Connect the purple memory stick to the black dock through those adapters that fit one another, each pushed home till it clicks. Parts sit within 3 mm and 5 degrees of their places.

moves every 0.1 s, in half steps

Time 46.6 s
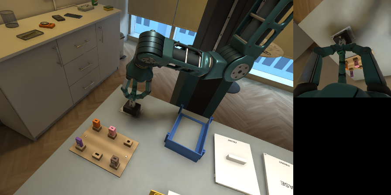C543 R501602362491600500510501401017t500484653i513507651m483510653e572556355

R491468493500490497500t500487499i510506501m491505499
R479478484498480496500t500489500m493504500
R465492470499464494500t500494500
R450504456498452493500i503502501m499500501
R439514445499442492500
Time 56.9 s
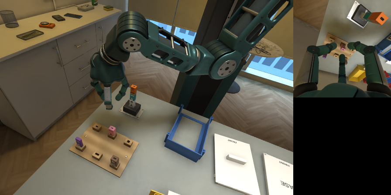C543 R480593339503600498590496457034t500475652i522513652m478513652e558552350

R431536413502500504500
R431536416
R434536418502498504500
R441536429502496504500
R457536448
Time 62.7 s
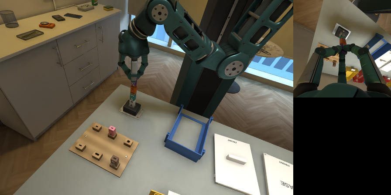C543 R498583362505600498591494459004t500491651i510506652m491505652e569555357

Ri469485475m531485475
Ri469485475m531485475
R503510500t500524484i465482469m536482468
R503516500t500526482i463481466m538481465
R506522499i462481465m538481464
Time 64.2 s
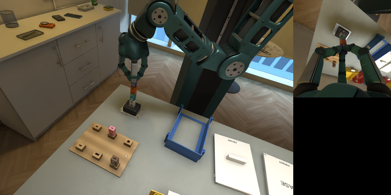C543 R498584361505600497591494459003t500491650i510506651m492505651e570556357

hold
Rt500521487i471483477m530483476
Rt500507496i489494494m511493494
R498500499t500499500i500500501m499500500
R498498499t500499500i501500500
R500484500t500499499i501501499m499501499
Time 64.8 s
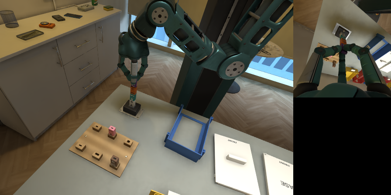C543 R498584361505600497591494459008t500489651i512507653m489506653e570555357

R500470500502500501500t500498499i501501499m499500499
R501466498501506506500t500494500i504502499m494503499
R503472500502512514500t500487502i510506500m488507500
R504472501502518524500t500482502i514508500m484509500
R506470499501524534500t500482502i514508501m485509501
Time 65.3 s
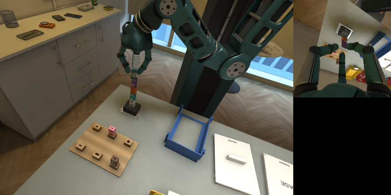C543 R498577361497600498589502454025t500480651i518511652m482510652e572556357

R506464499501528544500
R506460499499528553500
R506460499497524556500
R506462499495518552500
R503470500494510544500
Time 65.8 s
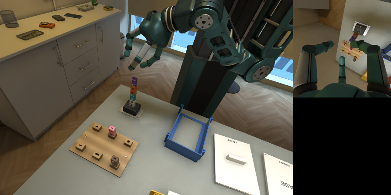C543 R498567361455589503567536435053t500465653i530517652m470517652e593557359

R503478500497506533500
R500488500498502522500
R500494500499500512500
hold
R500500500
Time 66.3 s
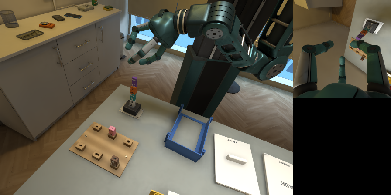C543 R498562361436577502555548432053t500465653i530517653m470517652e602555361

hold
hold
hold
hold
hold
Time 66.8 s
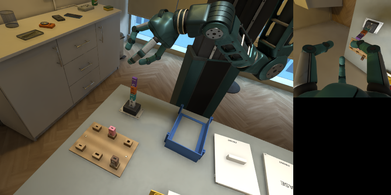C543 R498562361436577502555548432053t500465653i530517653m470517652e602555361

hold
hold
hold
hold
hold
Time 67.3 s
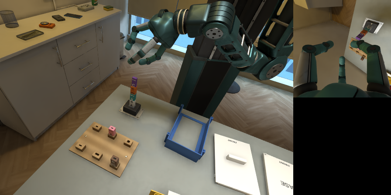C543 R498562361436577502555548432053t500465653i530517653m470517652e602555361

done
